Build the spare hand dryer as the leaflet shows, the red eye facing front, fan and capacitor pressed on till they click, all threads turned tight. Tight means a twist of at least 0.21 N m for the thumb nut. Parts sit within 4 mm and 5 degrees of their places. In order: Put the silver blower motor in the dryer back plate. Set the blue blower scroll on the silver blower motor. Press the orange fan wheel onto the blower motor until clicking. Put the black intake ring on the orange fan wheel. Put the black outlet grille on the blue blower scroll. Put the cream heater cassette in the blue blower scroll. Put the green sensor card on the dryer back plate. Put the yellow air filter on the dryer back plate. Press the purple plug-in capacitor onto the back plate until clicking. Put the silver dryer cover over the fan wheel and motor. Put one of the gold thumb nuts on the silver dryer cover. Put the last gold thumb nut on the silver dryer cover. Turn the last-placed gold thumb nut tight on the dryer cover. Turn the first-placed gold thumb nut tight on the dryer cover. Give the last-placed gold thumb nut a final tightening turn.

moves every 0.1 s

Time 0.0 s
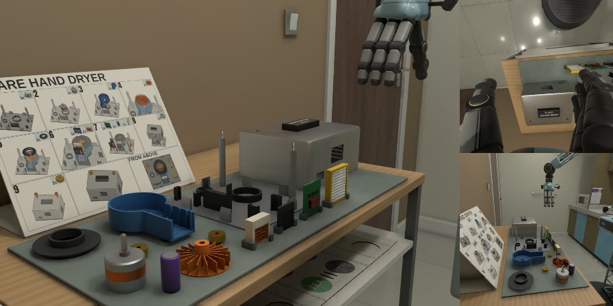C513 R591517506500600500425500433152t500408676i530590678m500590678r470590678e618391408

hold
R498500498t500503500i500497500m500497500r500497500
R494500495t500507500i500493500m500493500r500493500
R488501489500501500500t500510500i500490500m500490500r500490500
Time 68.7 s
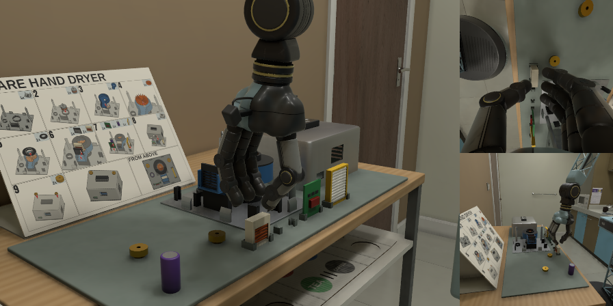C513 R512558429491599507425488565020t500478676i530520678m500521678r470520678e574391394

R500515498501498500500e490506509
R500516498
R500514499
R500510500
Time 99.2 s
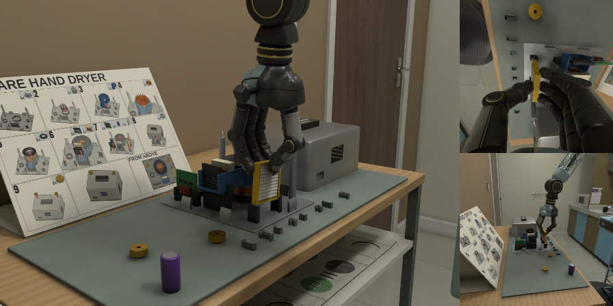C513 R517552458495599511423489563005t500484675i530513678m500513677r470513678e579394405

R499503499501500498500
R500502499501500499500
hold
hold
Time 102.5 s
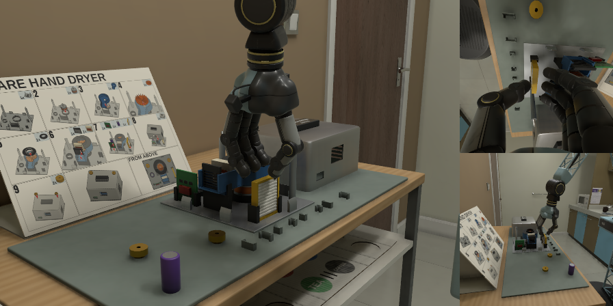C513 R516552456501598518423490563020t500477675i530521678m500520678r470521678e573394401

R501480501e515493494
R500487500
R500493501
hold
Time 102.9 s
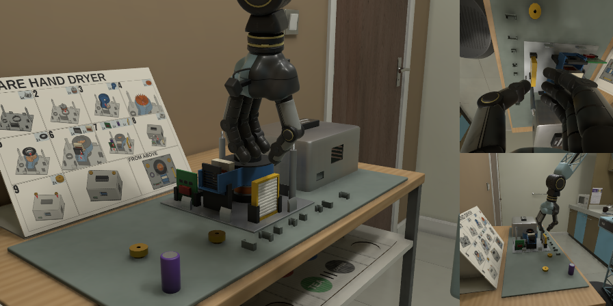C513 R516546457501598518423490562020t500477675i530521678m500520678r470521678e577392398

hold
hold
Rt500500501m500501500
Rt500490504i500515505m500510503r500514504
Rt500468508i500551505m500533506r500547505
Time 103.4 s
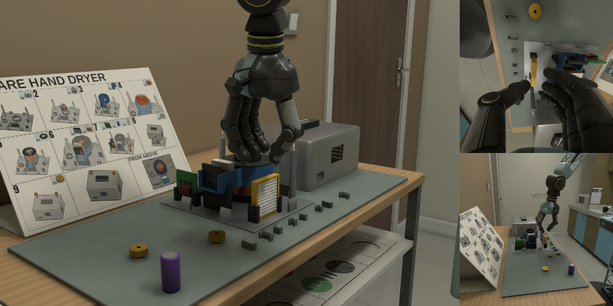C513 R516546457501598518423490563024t500475677i530524679m500523679r470524679e577392398

Rt500445504i500581492m500555503r500578494
Rt500445498i500580478m500557496r500583477
Rt500457492i500546481m500539493r500557475
Rt500475493i500519489
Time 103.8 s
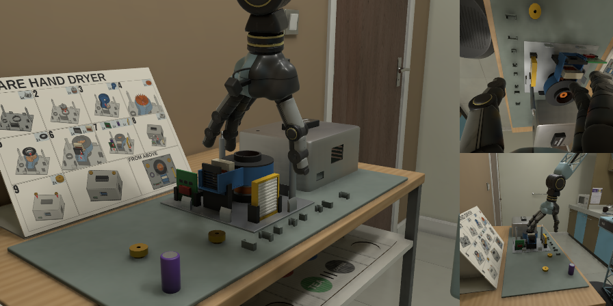C513 R516546457501598518423490563142t500419680i530611667m500584680r470613666e577392398

Ri500513489r500511491
Rt500495498
R500500499t500501499m500498500
R498499496500501500500t500505500m500495500
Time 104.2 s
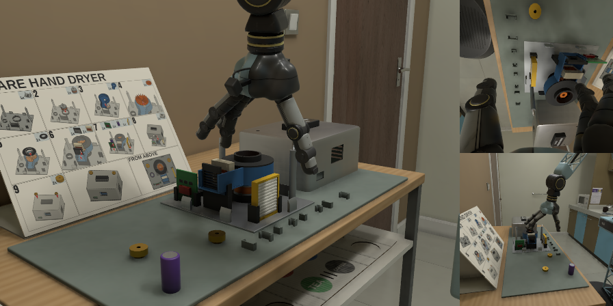C513 R516546456501598518423490563152t500408676i530623658m500589678r470624658e577392398

R496498493500503500500t500508500m500492500
R493497487500506499500t500509500i500501500m500490500
R490496482500508499500t500510499m500490499
R489497481500508499500t500509499m500490499
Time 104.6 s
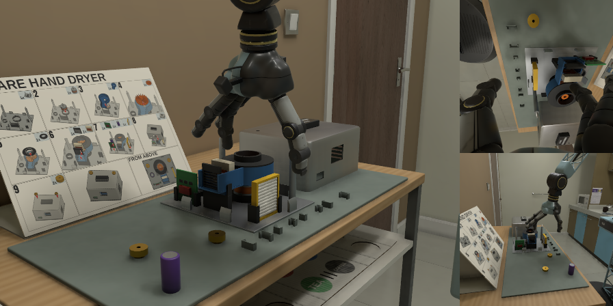C513 R514546452503598517427490567139t500417677i530625656m500579678r470624657e576391396

R489499481500508498500t500507499m500490500
R487500478500510498500t500506499m500490500
R484501472499513498500t500507500m500489501
R481501467499515498500t500508500m500489500
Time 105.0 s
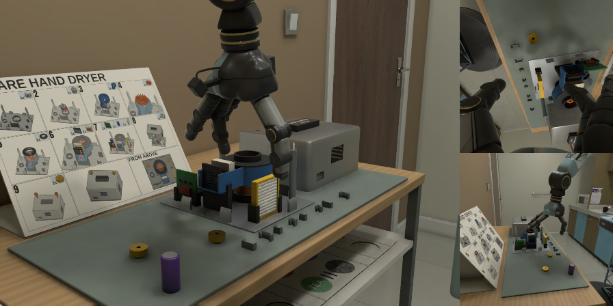C513 R508545441509598516439492579114t500427676i530625657m500565678r470624657e571392392

R479502464499516497500t500508500m500488500
R479504463499516497500t500509500m500489500
R479505463499516497500t500509500m500489500
R479506464499516498500t500509500m500489500
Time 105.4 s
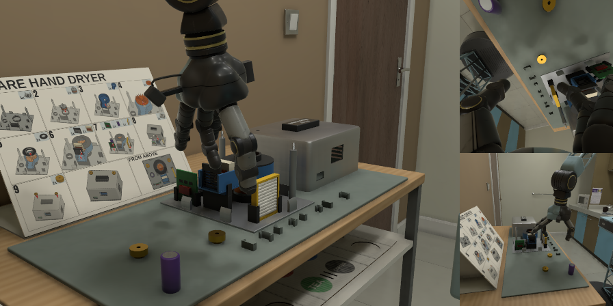C513 R500546428516598513457495590094t500435676i530625657m500552678r470624657e562394389

R479507464499516498500t500509500m500488500
R480508464499516497500t500509500m500488500
R480508465498516498500t500509500m500488500
R482508468498515498500t500509500m500495500
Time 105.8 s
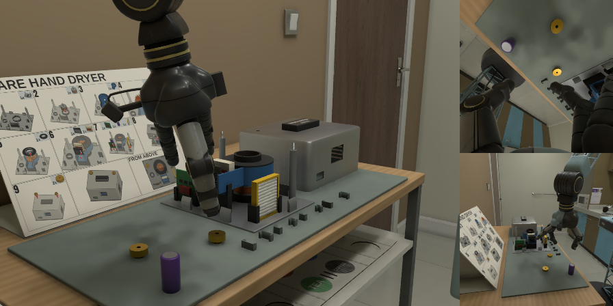C513 R491549412522597508480497598070t500445676i530625657m500539678r470624657e552398386

R484508472498512498500t500510500m500495500
R487508478499509499500t500511500m500496500
R490506482499508499500t500512500
R491507483499508499500t500512500
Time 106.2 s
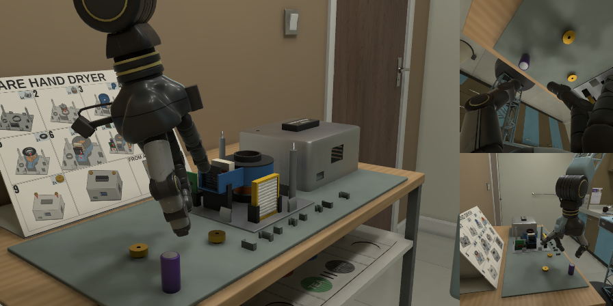C513 R484553400526597502499499600050t500458676i530625657m500531678r470624657e545402384

R490508482498508500500t500504499i500499501m500493498r500500501
R492508486499506500500t500515496i500496504m500475492r500495504
R496505492499504500500t500502500i500499500m500501500r500501500
R498502496t500504500m500501501r500501499
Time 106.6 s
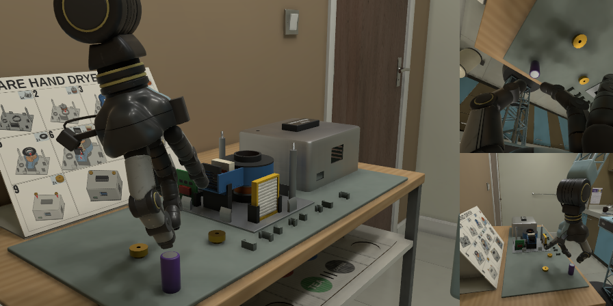C513 R481556394526596498508500600024t500469674i530622659m500517674r470622659e541404383

R499501498500501500500t500498502i500504497m500514504r500503498
Ri500505496
hold
hold
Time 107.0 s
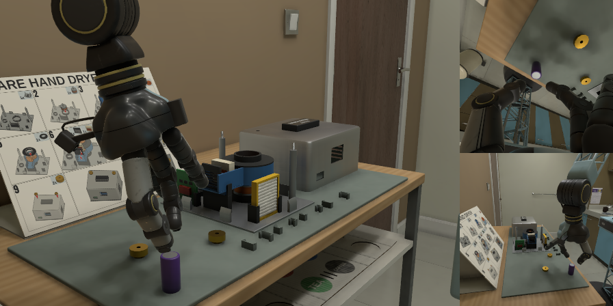C513 R481556394526596498509500600039t500467676i530624657m500530678r470625657e541405383

hold
hold
R500503500
R500506500
R500512500
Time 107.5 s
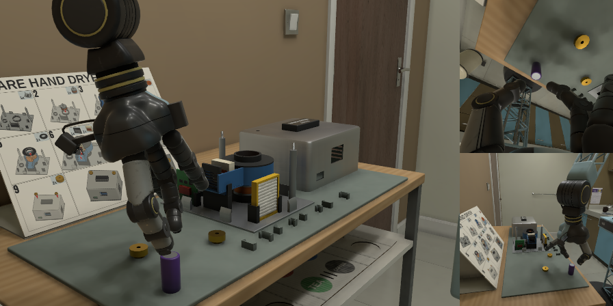C513 R481557394526596498509500600040t500467676i530625657m500530678r470625657e540405383

R500516500e492507507
R501517500e491508507
R500515500
R500511499
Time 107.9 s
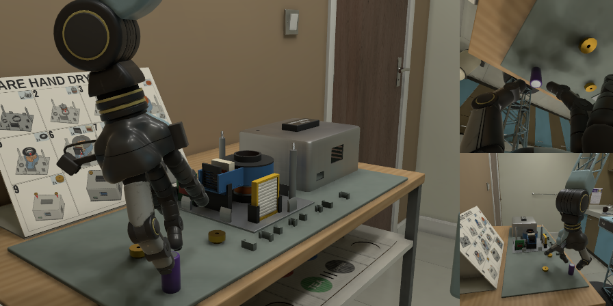C513 R481564394527596498509500600040t500467676i530625657m500530678r470625657e536408385

R500507500
R501503501
R501501500
hold
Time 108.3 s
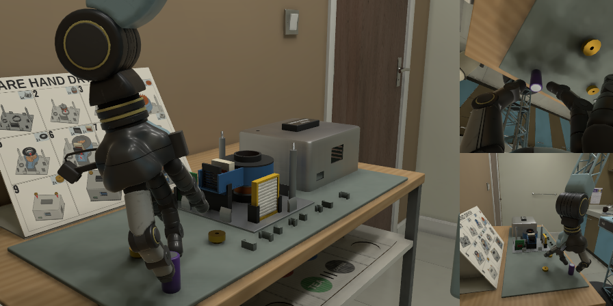C513 R481566394526596498509500600040t500467676i530625657m500530678r470625657e535409386

hold
Rt500502500m500498500
Rt500506500m500495500
hold
Rt500506500m500495500
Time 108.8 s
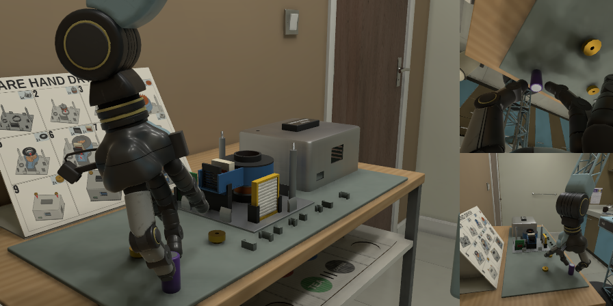C513 R481566393526596498509500600031t500472676i530625657m500526678r470625657e535409386

Rt500506500m500495500
Rt500506500m500495500
Rt500506500m500495500
Rt500501499m500498499
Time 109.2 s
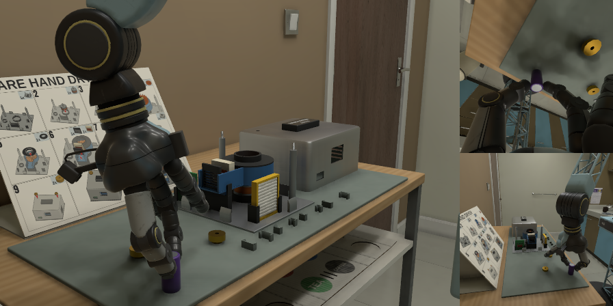C513 R481566393526596498509500600023t500477676i530625657m500523679r470625657e535409386

Rt500514494i500497502m500477490r500498502
Rt500528486i500494505m500457476r500494505
Rt500538479i500493506m500446464r500492507
R500496501i500492506m500447465r500492506
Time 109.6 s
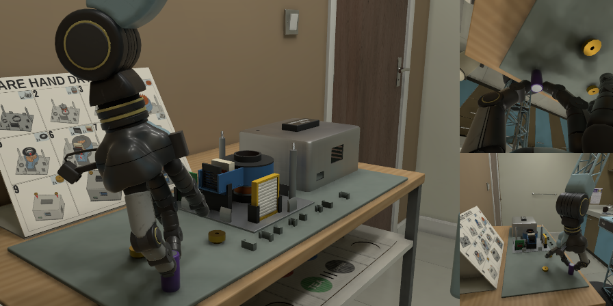C513 R481566393526596498509500600018t500479675i530619662m500520677r470619662e535409386

R500491503t500536480i500492506r500492506
R501487512i500492506r500492506
R502486523i500492505r500492505
R502484536499500500500t500535481i500492505r500492505
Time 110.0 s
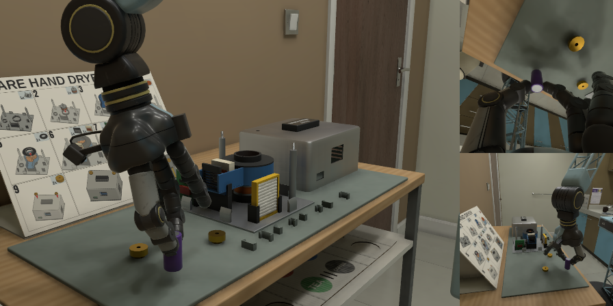C513 R481561400526596498509500600018t500479674i530608669m500521677r470608670e538407387

R502483544i500492505r500494504
R502482549i500492505r500493504
R503482549
R503481550r500497501
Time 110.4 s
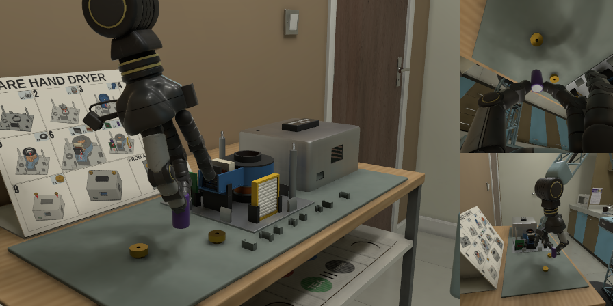C513 R482553421526596497509501600018t500479674i530600675m500521677r470601674e543406394

R503481550r500497501
R502482550r500497501
R502482549r500496502
R503482550r500496502
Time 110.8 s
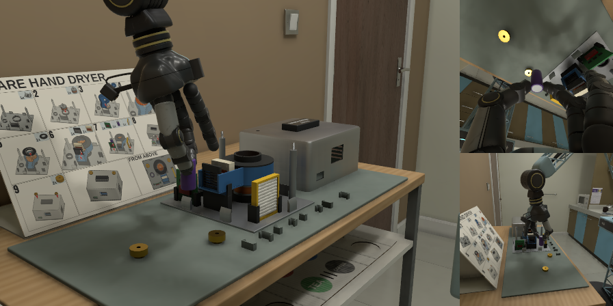C513 R483545442526597497509501600018t500479674i530599675m500521677r470597675e546407401

R503482550
R503484548
R502487545
R502491538
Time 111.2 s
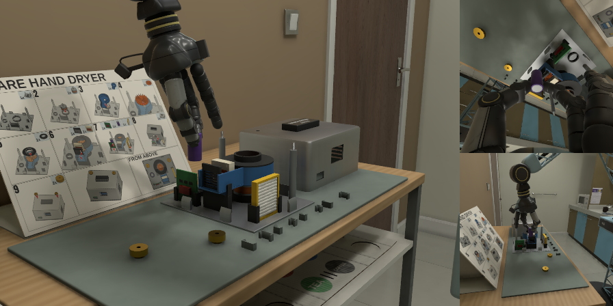C513 R485539460526596496509501600018t500479674i530599675m500521677r470595676e547409408

R502495530501500500500
R502499526
R501501526e500509515
R501504528
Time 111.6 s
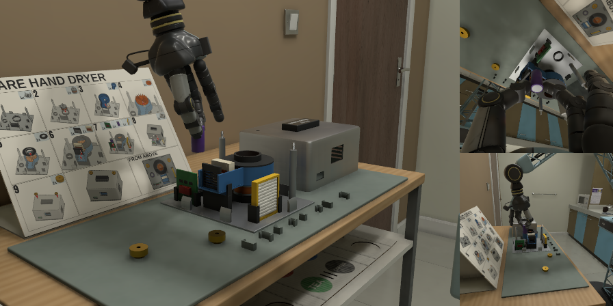C513 R485539474526596497509501600018t500479674i530599675m500521677r470595676e547413414

R502505529
R501506526
R502510522
R502520521
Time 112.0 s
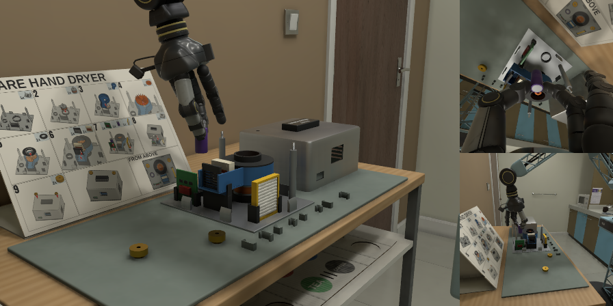C513 R486542485526596497509501600018t500479674i530599675m500521677r470595676e546418421

R501528520
R501532516
R501530510
R500521505
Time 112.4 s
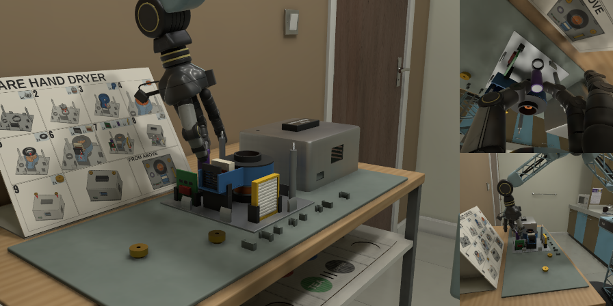C513 R487555491526596497509501600018t500479674i530599675m500521677r470595676e542426427

R500512502
R500505501
R501502500
hold
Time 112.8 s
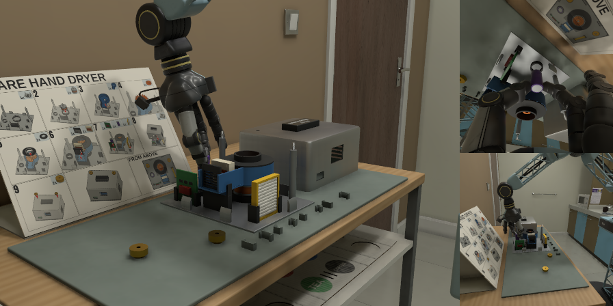C513 R487558491526596497509501600018t500479674i530599675m500521677r470595676e541428428

R500500500
hold
hold
hold
R500502499501500500500
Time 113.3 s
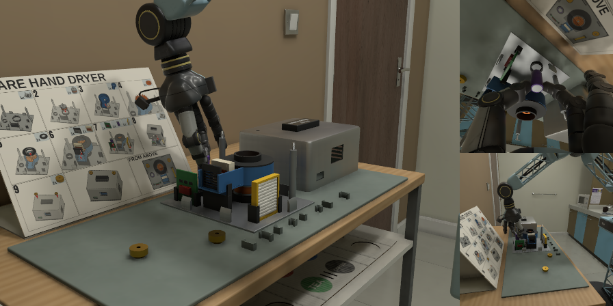C513 R486558491526597497509500600018t500479674i530599675m500521677r470595676e541428428

R500505499502500500500
R500509499503500499500
R501512499503500499500
R501512499
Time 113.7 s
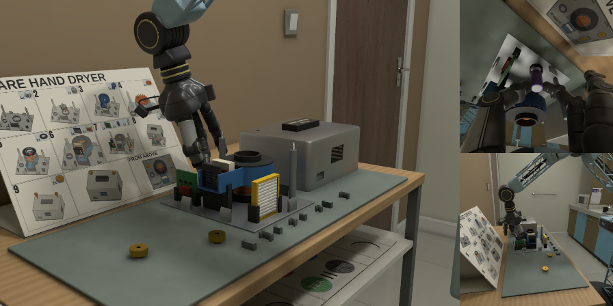C513 R487562491527596501509497600018t500479674i530599675m500521677r470595676e539428427

R500508499
R500505500
R500504500
R500503500
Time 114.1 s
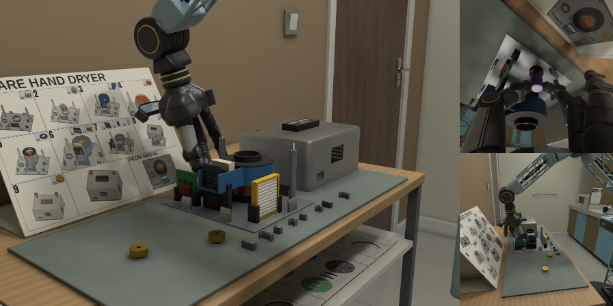C513 R487564491527596501509496600018t500479674i530599675m500521677r470595676e538429427

hold
hold
R500504500
R500506500
R500509500
